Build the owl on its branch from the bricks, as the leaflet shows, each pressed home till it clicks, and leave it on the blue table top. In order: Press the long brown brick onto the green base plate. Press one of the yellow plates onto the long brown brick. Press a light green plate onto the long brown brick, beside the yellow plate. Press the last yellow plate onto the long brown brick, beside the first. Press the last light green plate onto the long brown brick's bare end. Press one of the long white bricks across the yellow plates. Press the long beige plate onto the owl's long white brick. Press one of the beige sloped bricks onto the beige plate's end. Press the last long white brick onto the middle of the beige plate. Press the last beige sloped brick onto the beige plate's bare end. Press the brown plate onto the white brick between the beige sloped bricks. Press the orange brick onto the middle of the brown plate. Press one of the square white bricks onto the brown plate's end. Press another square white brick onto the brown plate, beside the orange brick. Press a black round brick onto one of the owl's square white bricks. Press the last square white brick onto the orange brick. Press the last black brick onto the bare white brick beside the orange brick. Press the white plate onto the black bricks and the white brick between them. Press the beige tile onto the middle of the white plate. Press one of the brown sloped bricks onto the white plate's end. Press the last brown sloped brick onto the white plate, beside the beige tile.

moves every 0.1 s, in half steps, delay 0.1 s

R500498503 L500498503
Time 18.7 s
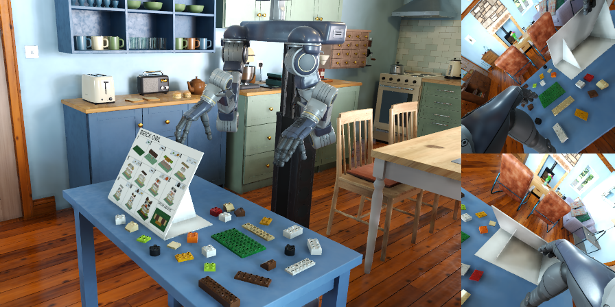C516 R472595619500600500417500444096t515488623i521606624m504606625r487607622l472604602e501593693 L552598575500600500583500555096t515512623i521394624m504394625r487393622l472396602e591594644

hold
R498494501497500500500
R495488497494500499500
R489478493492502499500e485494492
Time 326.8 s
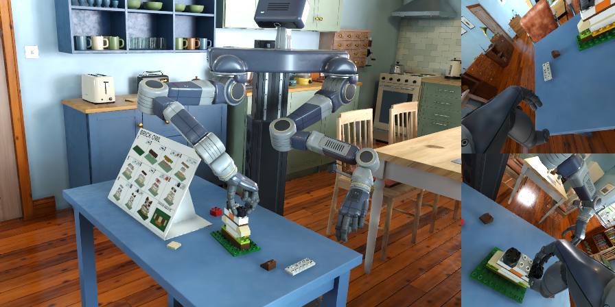C516 R512630542501600497589500545024t515526624i523565625m506565625r490543556l478542551e441551580 L592646540501600500553500585047t515484624i524423625m506423625r490460566l479461560e549585605

R501510502i497479492r500500499
R501514502m500482492
R501518502
R501518502e504506495
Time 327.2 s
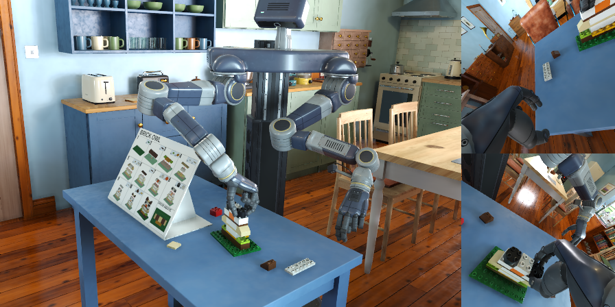C516 R512631542501600497590500544023t515527624i524564625m506565625r490543556l478542551e441552580 L592646540501600500553500585047t515484624i524423625m506423625r490460566l479461560e549585605

R501520502e504506495
Re504510495
R499518503
R499510503
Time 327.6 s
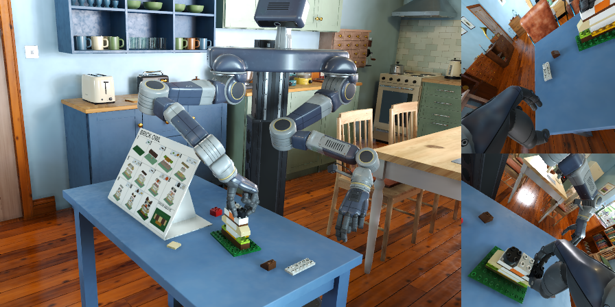C516 R512631542501600497590500544023t515526624i524564625m507565624r490543556l478542551e441552580 L592646540501600500553500585047t515484624i524423625m506423625r490460566l479461560e549585605

R499502503
R499500503
hold
hold
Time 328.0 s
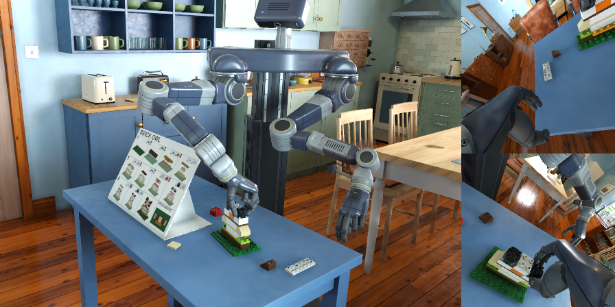C516 R512631542501600497590500544023t515527624i524564625m507565625r490543556l478542551e441552580 L592646540501600500553500585047t515484624i524423625m506423625r490460566l479461560e549585605

Rt502521494i498489497m499490497
R501500502t501500500i500499500m500499500
Rt500499500i500501500m500501500
Rt500498500i500503500m500503500
R501500502t500497500i500504500m500504500
R501496502t500493500i500508500m500508500r500499502l500499501
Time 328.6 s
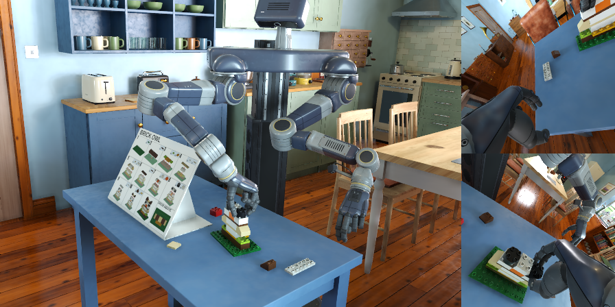C516 R512631542501600497590500545028t515524624i525567626m506567625r490543556l478542551e441552580 L592646540501600500553500585047t515484624i524423625m506423625r490460566l479461560e549585605

R504484502t500492500i499510500m500509500r500497503l500499504
R502472503i499507500m500506500r500498506l500499503e499482498
R502470503t500498500r500499503l501499505e500478500 Le501498497
R502474503r500500502
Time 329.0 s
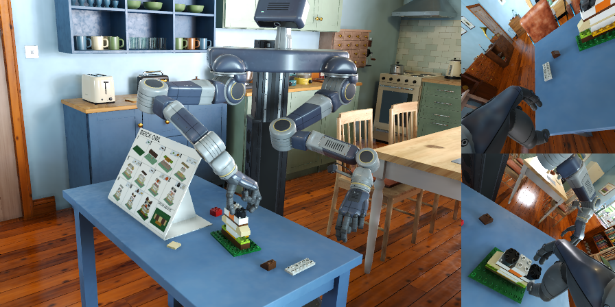C516 R512628542501600497590501545045t515516624i524577626m506577625r490540560l478540554e441550580 L592646540501600500553500585047t515484624i524423625m506423625r490460566l479461560e549585605

R501484502r500500502l501499504
R501492502l500500502
R501498502r500500502l500500502
Rr500500502
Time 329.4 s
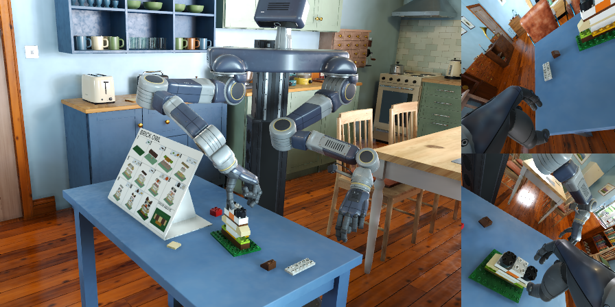C516 R512624542501600497590500545046t515516624i524577626m506577625r490540563l479539559e440547581 L592646540501600500553500585047t515484624i524423625m506423625r490460566l479461560e549585605

Rr500500502
Rr500500502
Ri500502500
Rt500494501i498509501m499490495
Rt500484501i495518501m499475480
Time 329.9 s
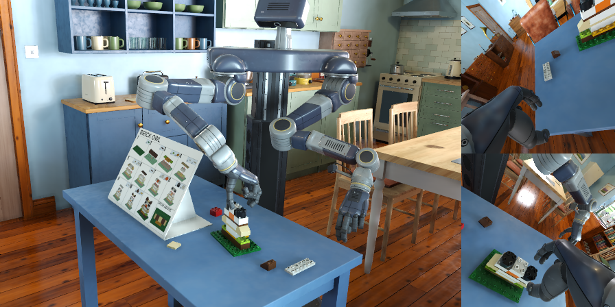C516 R512624542501600497590500545046t515516624i524578626m506577625r490540566l479539560e440548581 L592646540501600500553500585047t515484624i524423625m506423625r490460566l479461560e549585605

Rt500477499i494522499m500469460
Rt501479498i494518497m500481462
hold
Rt500495499m501498492
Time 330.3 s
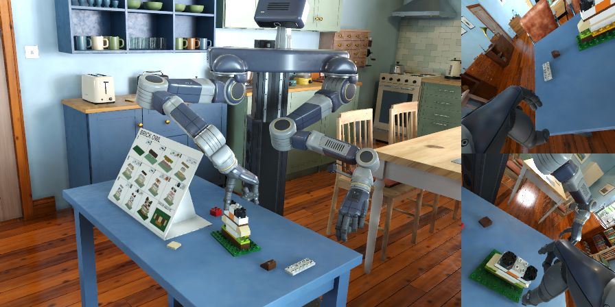C516 R512624542501600497590500545065t515493624i517602625m506545586r490540566l479539560e440548581 L592646540501600500553500585047t515484624i524423625m506423625r490460566l479461560e549585605

Rm500499494
hold
hold
hold
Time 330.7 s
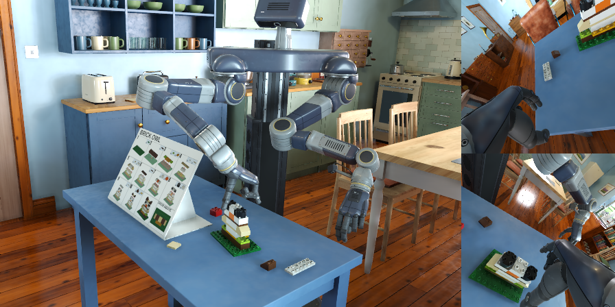C516 R512624542501600497590500545072t515488623i515606624m506543575r490540566l479539560e440548581 L592646540501600500553500585047t515484624i524423625m506423625r490460566l479461560e549585605

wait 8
R502476503500506500500t500505501i500495501
R505452504500512500500t500514501i500484501
R507428508500516500500t500515500i499483497e491454519
R512412512500520500500t500512495i500486491e493442523
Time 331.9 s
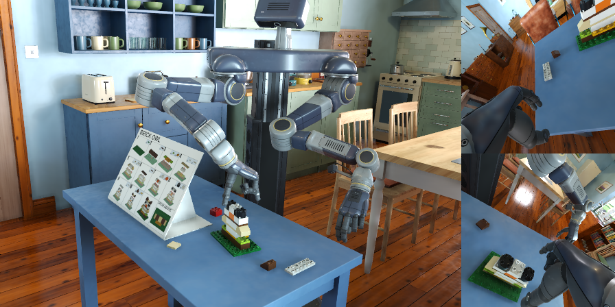C516 R512619542501600497591500541061t515495624i515598625m506543575r490540566l479539560e439545583 L592646540501600500553500585047t515484624i524423625m506423625r490460566l479461560e549585605

R520406518500522500500t500510489i501488483e492456526
R528404523502524499500t501511484i501490487e489482525
R536408530502524499500t501510487i500497493e487500522
R545414536501524502500t500505493i500497499e492512510
